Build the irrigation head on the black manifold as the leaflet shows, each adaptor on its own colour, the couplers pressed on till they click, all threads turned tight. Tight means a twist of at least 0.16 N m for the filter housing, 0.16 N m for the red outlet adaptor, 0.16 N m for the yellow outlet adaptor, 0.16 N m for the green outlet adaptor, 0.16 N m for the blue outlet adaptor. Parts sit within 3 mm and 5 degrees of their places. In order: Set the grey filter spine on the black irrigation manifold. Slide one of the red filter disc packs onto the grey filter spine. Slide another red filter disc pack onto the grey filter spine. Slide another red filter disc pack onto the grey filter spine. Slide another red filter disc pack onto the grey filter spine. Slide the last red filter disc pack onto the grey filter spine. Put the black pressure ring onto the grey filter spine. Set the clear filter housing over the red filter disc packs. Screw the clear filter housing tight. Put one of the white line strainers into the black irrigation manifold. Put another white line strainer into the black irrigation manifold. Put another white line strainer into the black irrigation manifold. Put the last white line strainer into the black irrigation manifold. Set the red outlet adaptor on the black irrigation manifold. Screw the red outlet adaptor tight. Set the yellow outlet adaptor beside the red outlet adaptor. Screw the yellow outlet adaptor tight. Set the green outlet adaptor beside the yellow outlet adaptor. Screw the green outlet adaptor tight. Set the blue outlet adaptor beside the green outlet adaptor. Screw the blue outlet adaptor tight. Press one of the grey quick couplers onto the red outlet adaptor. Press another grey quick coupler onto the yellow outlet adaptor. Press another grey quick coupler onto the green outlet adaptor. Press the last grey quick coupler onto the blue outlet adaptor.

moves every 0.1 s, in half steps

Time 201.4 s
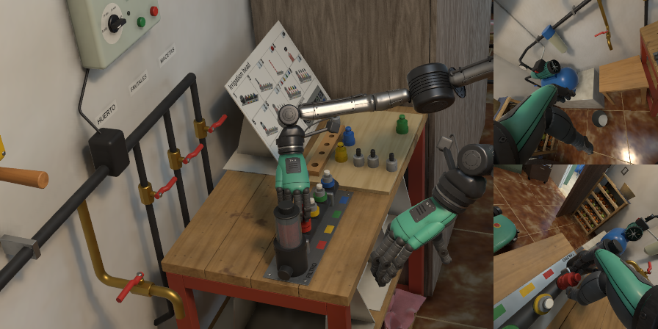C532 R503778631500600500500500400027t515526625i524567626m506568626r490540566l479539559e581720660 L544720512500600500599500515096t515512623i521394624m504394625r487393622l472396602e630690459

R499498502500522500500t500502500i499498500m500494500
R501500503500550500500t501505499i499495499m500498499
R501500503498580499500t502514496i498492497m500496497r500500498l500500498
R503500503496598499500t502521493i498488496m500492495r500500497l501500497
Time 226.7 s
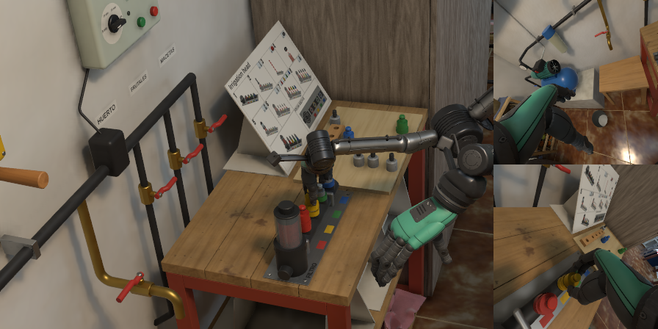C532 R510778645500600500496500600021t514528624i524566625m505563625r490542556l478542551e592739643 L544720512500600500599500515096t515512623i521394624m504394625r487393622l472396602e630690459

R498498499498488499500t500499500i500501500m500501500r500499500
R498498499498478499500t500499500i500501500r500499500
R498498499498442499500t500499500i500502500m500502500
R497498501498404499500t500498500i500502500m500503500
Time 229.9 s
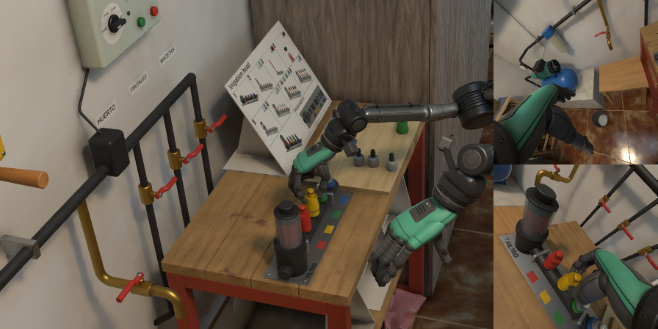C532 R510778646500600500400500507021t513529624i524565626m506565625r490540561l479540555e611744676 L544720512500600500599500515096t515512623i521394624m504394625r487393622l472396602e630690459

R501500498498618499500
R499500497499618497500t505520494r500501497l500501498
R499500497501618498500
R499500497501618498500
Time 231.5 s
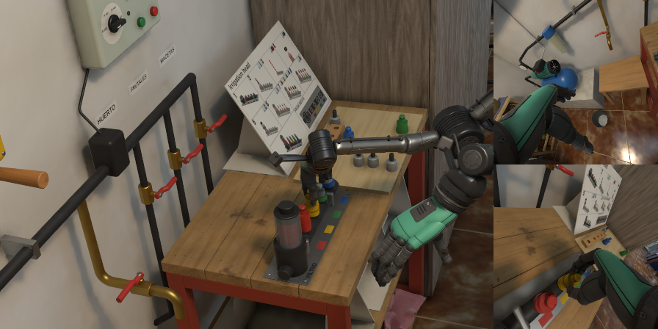C532 R510778645500600500492500600024t514527624i524567626m506566625r490543556l478541551e593740643 L544720512500600500599500515096t515512623i521394624m504394625r487393622l472396602e630690459

R497500501498442499500t500498500i500502500m500502500
R499498502498406499500t500498500i500502500m500502500e552536582
R501498503501386498500t500496500i500503500m500503500
R502500501501382498500t500497500e556512602
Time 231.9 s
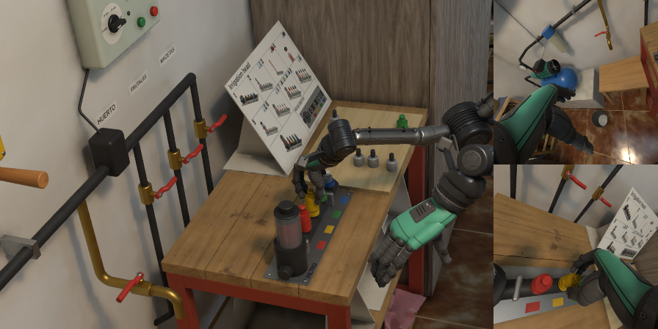C532 R509778646502600499432502574030t514524624i524569626m506569625r490543556l478541551e601746656 L544720512500600500599500515096t515512623i521394624m504394625r487393622l472396602e630690459

R502500501500382500500i500502500r500499501l500500501
R500498500500382500500t501500500r500498504l500499503
R499498502500382500500l501497504
R499498502499382502500i499500500r500499506l501498505
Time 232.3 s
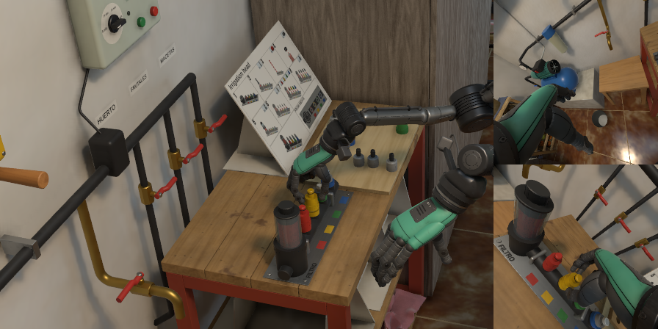C532 R509778645504600501400504509032t515523624i524571626m506570625r490541559l478540553e609744674 L544720512500600500599500515096t515512623i521394624m504394625r487393622l472396602e630690459

R499498504499382502500l500499503
R499498504499384502500l500500502
R497498503499384504500r500500502l500500502
R497498503497384503500r500500502
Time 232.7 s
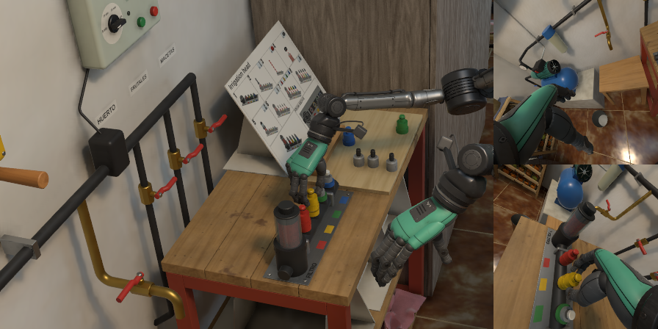C532 R509778646501600503434503425032t515523624i523571626m506570625r490541563l478539557e605736681 L544720512500600500599500515096t515512623i521394624m504394625r487393622l472396602e630690459

R497498501497382503500r500500502l501500502
R500498500497388501500r500500502l501500502
R501496498497428501500
R501496498498472499500r500499501l500500501
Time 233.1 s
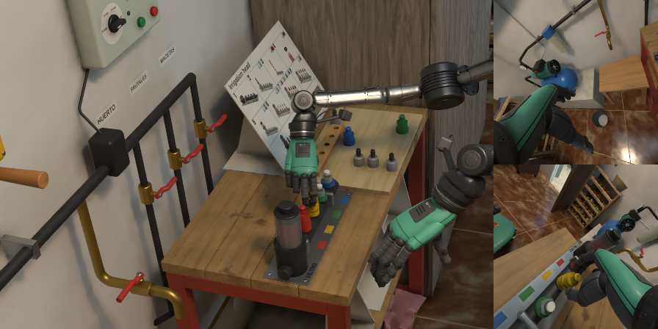C532 R509778646499600500490500401032t515523624i523571626m506570625r490541566l479539559e590726673 L543721512500600500599500515096t515512623i521394624m504394625r487393622l472396602e630690459

hold
hold
R500498500500504500500t500503500i500496500m500497500
R500498500500508500500t500508500i500494500m500495500
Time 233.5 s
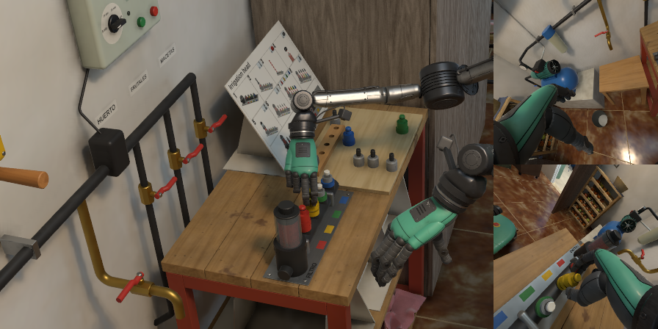C532 R509778646500600500490500400029t515524624i523569626m506568625r490540566l479539560e590726673 L544720512500600500599500515096t515512623i521394624m504394625r487393622l472396602e630690459

R500498500500512500500t500510500i500494500
R501500503498522499500t500501500i500498499m500495500
R501500503498558499500t500504499i500495499m500498499
R500500500499594497500t502512497i499491498m500495498r500501498l500501498
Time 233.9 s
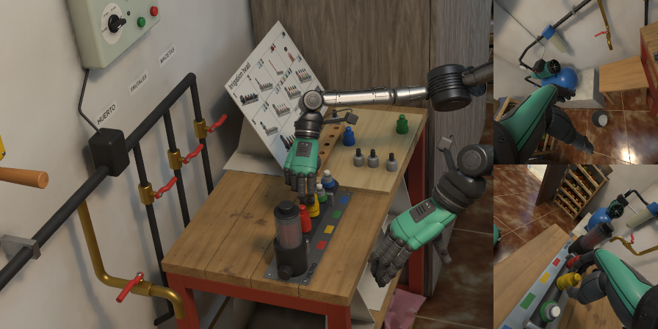C532 R509778646500600500462501408024t514527625i524567626m506566625r490540566l479539560e595730676 L543721512500600500599500515096t515512623i521394624m504394625r487393622l472396602e630690459

R502500501498614499500t503520494i498488497m500492496r500500497l501500497
R502500501496618501500t504522493i498488496m500491496r500500497l501500497
R503498499496616501500t504522493i498487496m500490497r500500497l501501497e554540502
R503498497498616499500i498486496r500500497l501500497
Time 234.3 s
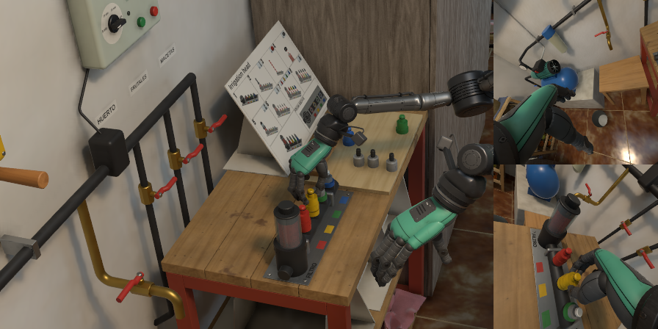C532 R509778646501600500406501466021t513529624i524566626m507564625r490540562l479540556e609738682 L544720512500600500599500515096t515512623i521394624m504394625r487393622l472396602e630690459

R502498494498618499500t505521493r500500497l500500498
R501498496500620500500r500500497l500500498
R501498496500620500500
R499498496500618500500t506522493m499491496r500501497l500501498
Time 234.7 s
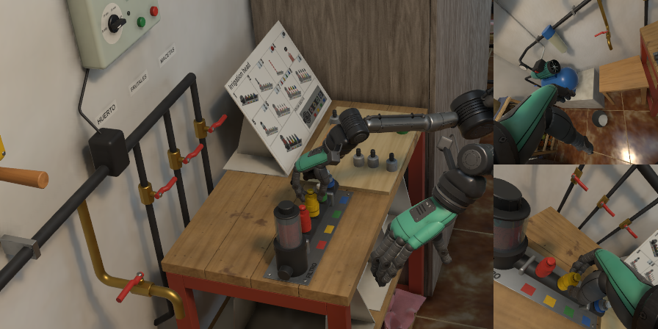C532 R510778646500600499412501548021t513529624i524565626m507564625r490540559l479540553e609746670 L544720512500600500599500515096t515512623i521394624m504394625r487393622l472396602e630690459

R499498496501618498500
R499498496499618497500
R499498496499620497500t507522493m500492497r499501499l500501499e428466403
R499498496501612498500
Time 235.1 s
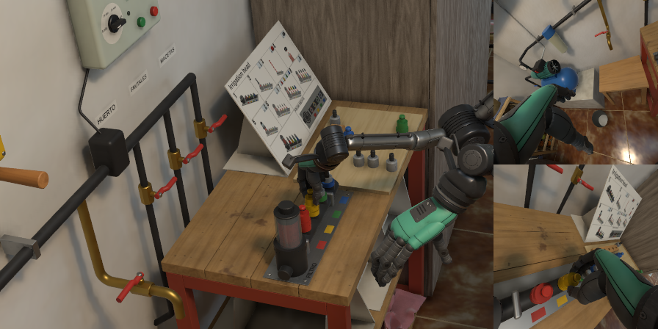C532 R510778646499600499476501597020t514528624i524565626m506563625r490541557l478541552e598744650 L544720512500600500599500515096t515512623i521394624m504394625r487393622l472396602e630690459

R499498496501572498500
R498498495501528498500m499493497r500501499l500501499
hold
R499498497
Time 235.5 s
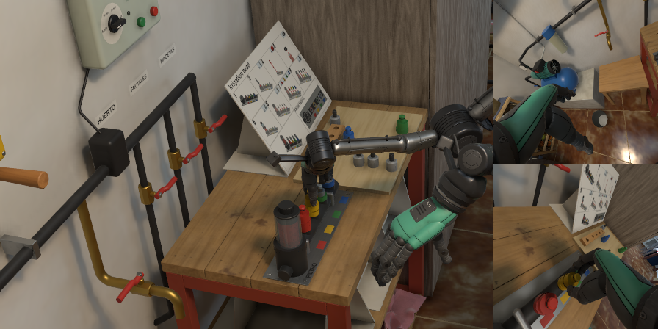C532 R510778645500600500498500600021t514528624i524565626m506563625r490542556l478542551e592739643 L544720512500600500599500515096t515512623i521394624m504394625r487393622l472396602e630690459

R500500500500500500500
hold
hold
hold
R500500500500500500500
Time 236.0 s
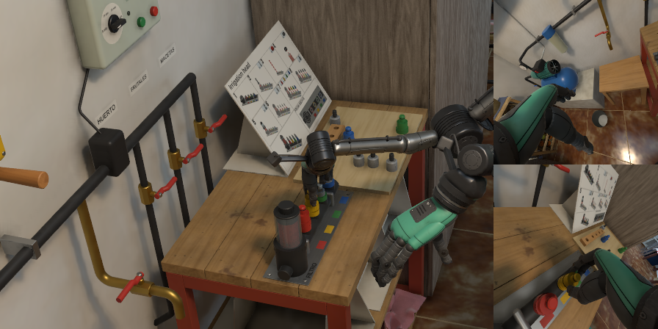C532 R510778645499600500498500600020t514528624i524565626m505563624r490542556l478542551e592740643 L544720512500600500599500515096t515512623i521394624m504394625r487393622l472396602e630690459

hold
hold
hold
Rm500494498r500501500
R498498499499496497500t503511497i499494498m500497499
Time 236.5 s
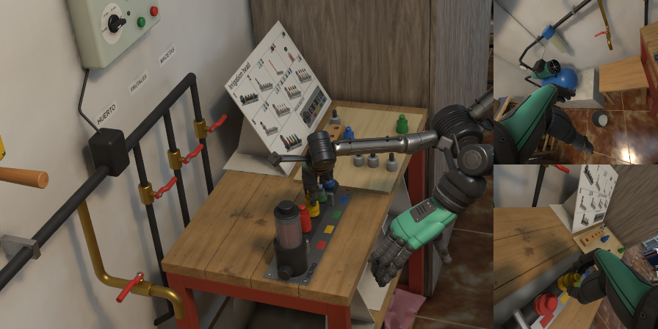C532 R510778645499600501498499600020t515528624i524565626m506563625r490543556l478542551e592740643 L544720512500600500599500515096t515512623i521394624m504394625r487393622l472396602e630690459

R496498499499492497500t500499500i500501500m500501500r500499500
R496498499498488499500r500499500
R498498499498478499500t500499500i500501500m500501500
R497498501498442499500t500499500i500502500m500502500
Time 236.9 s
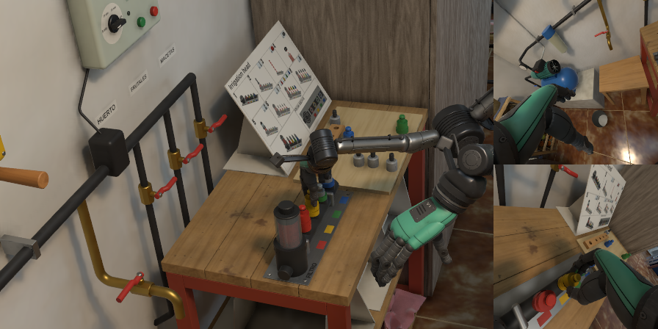C532 R510778645501600499484501599025t514526625i524568626m505565625r490542556l478542551e593741645 L544720512500600500599500515096t515512623i521394624m504394625r487393622l472396602e630690459

R497498501498406499500t500497500i500503500m500503500
R499500502498386499500t501496500i500503500m501505500r500499502l500499501
R501500503498382499500t501497500m501505500r500499506l501498505e556516596
R501498503498382499500t501499499m501503500r500499505l500498504
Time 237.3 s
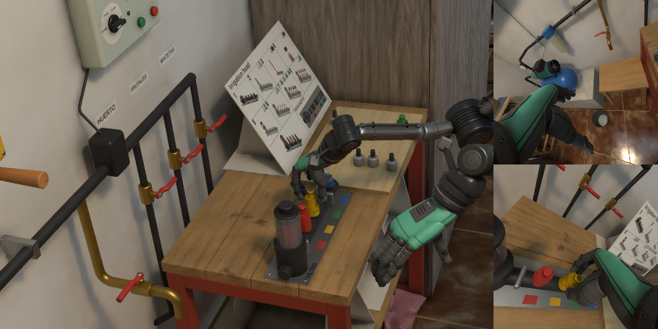C532 R509778646503600499418504558033t515522625i524571626m506570625r490541560l478540554e604747661 L544720512500600500599500515096t515512623i521394624m504394625r487393622l472396602e630690459

R500498500500382500500l501498506
R500498500500382500500t500501500r500500502
R499498502500384500500r500500502l501499504
R499498504499384502500r500500502
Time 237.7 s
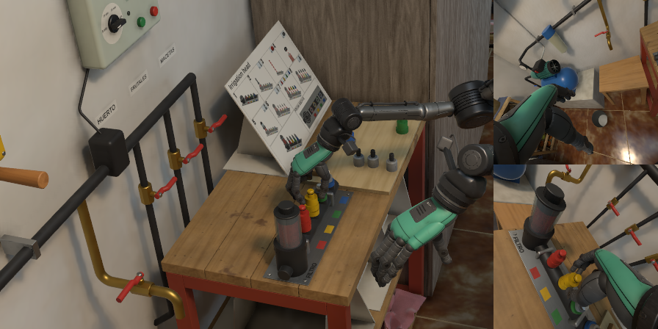C532 R509778646505600502403506478033t515523624i524571626m507571625r490541563l479539559e609742676 L544720512500600500599500515096t515512623i521394624m504394625r487393622l472396602e630690459

R499498504499384504500r500500502
R499498504497384503500r500500502
R499498504497384503500r500500502
R497500501497382503500
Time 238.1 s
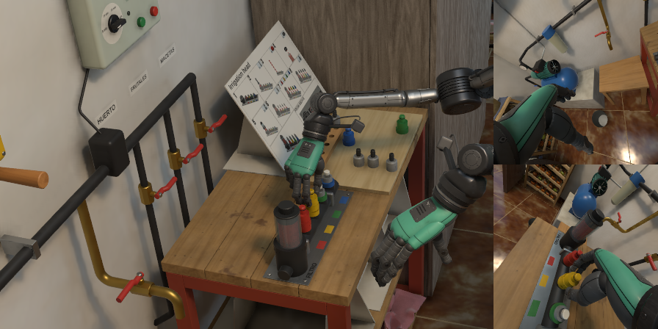C532 R509778646502600503442504418032t515523624i524571626m507571625r490541565l479539560e601734679 L544720512500600500599500515096t515512623i521394624m504394625r487393622l472396602e630690459

R498498499495390502500
R501496498496428501500
hold
hold
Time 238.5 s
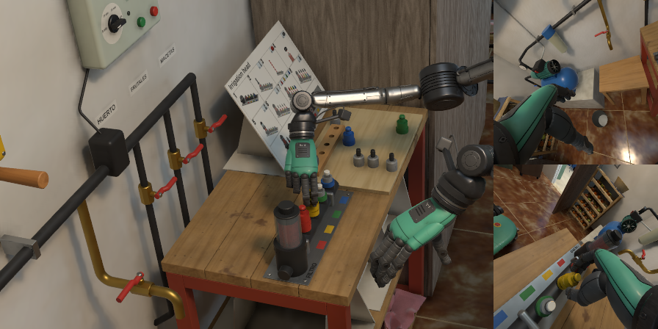C532 R509778646500600500492500400032t515523624i524571626m507571625r490541566l479539560e590726672 L543721512500600500599500515096t515512623i521394624m504394625r487393622l472396602e630690459

R500498500500500500500
R500500500
hold
hold
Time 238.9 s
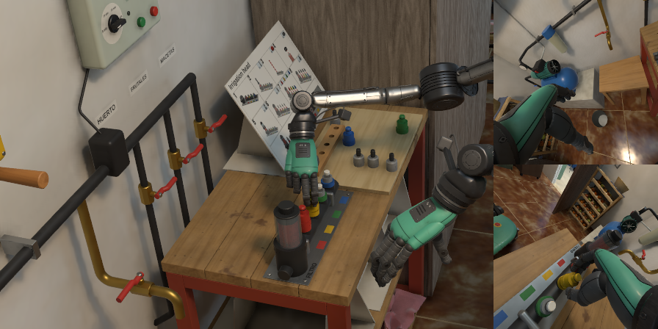C532 R509778646500600500492500400032t515523624i524571626m507571625r490541566l479539560e590726672 L544721512500600500599500515096t515512623i521394624m504394625r487393622l472396602e630690459

hold
R500498500500504500500t500505500i500493499m500495500
R500500500500508500500m500490500
R500500500500512500500t500505500i500494500m500493500
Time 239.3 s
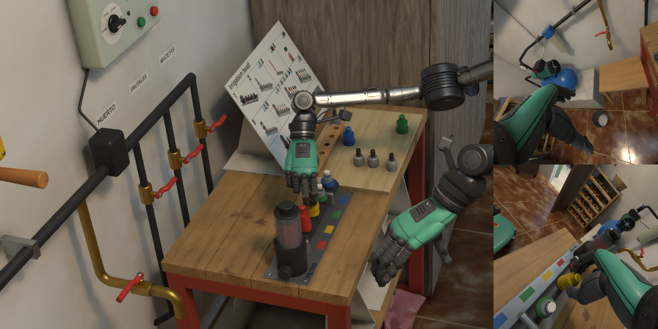C532 R509778646500600500488500401025t515526625i524567625m507566626r490541566l479539560e590727672 L544720512500600500599500515096t515512623i521394624m504394625r487393622l472396602e630690459

R500500500500522500500t500501500i499499500m499500500
R501500503498558499500t501509498i499496499m500498499r500500499l500501499
R501500503498594499500t502517495i498492497m500495497r500500497l500500498
R502500501496612499500t503522493i498489497m500491496l501500497
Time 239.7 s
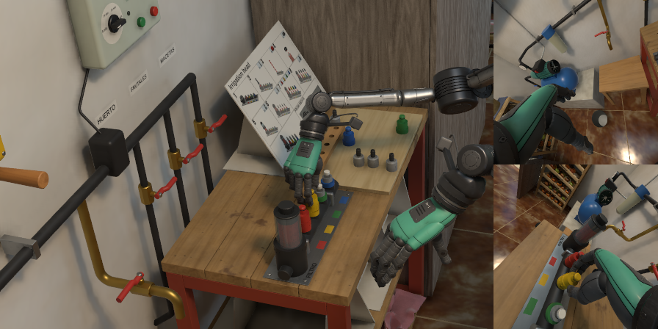C532 R509778646501600501444501417022t514529624i524567625m507565625r490541564l479539558e599733678 L544721512500600500599500515096t515512623i521394624m504394625r487393622l472396602e630690459

R503498499496616501500t503520494r500500497l501500497
R503498497496618501500i498487497m499490497r500500497e555542500
R501498496497618501500l501500498
R501498496498618499500t504520494i499487496r500500497l500500498
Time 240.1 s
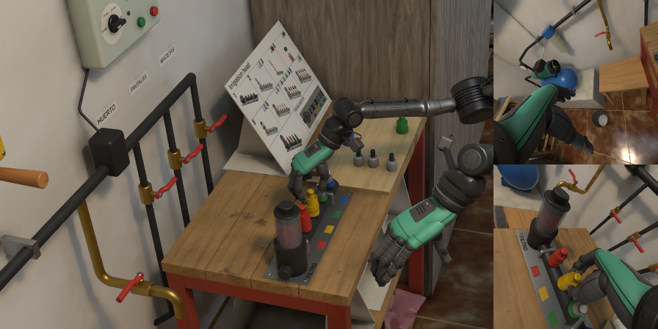C532 R509779646501600500403501476021t514529624i523566626m506564625r490541561l479539555e611742679 L544720512500600500599500515096t515512623i521394624m504394625r487393622l472396602e630690459

R499498496498618499500
R499500496498618499500m500492496r500501497l500500498
R499498496501618498500
R499498496501618498500t505521493i498489497m500493497l500501498
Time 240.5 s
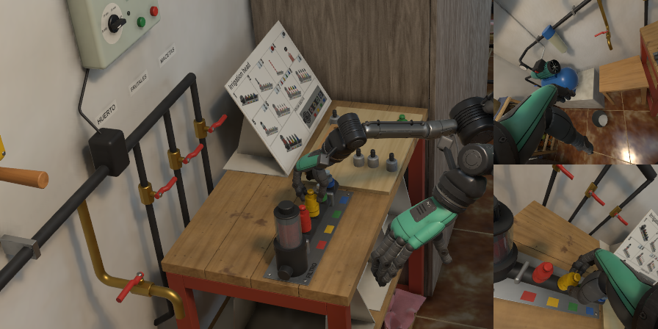C532 R510778646500600499424501565021t513528624i525565625m506563624r491541558l479539553e607748664 L544720512500600500599500515096t515512623i521394624m504394625r487393622l472396602e630690459

R498498495501618498500r499501498
R498500495501620498500
R498498495501612498500e428448416
R499498496501572498500t507522493r500501499l500501499
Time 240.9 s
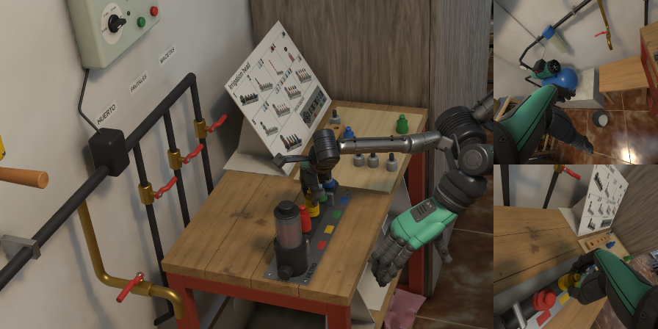C532 R510778645500600500493500600021t513529624i524565626m506564624r490542556l478540552e594742645 L544720512500600500599500515096t515512623i521394624m504394625r487393622l472396602e630690459

hold
hold
hold
R500500500500500500500
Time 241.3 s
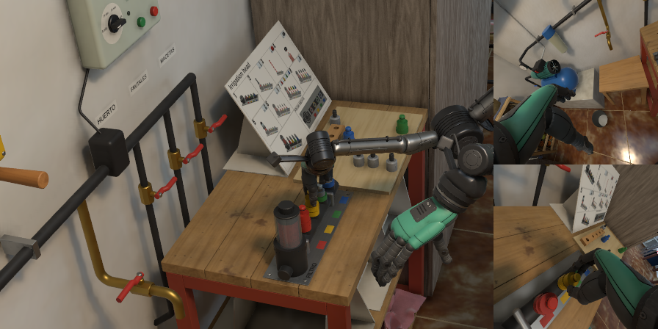C532 R510778645500600500498500600021t514529624i524565626m506564624r490543556l478541551e592740642 L544720512500600500599500515096t515512623i521394624m504394625r487393622l472396602e630690459

hold
hold
hold
R500500500500500500500
hold
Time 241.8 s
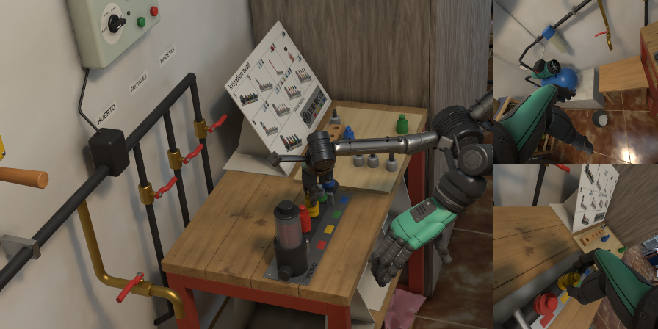C532 R510778645499600500498500600021t515528624i524565626m506563624r490543556l478541551e592740642 L544720512500600500599500515096t515512623i521394624m504394625r487393622l472396602e630690459

hold
hold
R498498499501496498500t504516496i498492498m500496499
R496498499499492497500t501505499i499498499m500499499
